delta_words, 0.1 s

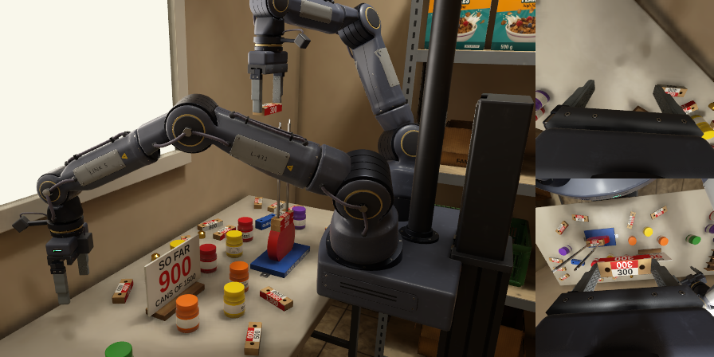R 2 139 1022, 0 100 0, -46 0 -89, 89. L -411 502 828, 0 100 0, -6 0 100, 107. Base. Camera 626, 0 30 95, 100 -1 0

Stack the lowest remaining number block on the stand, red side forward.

R near 1 close 5 L left 1 down 1 near 1 B500497500
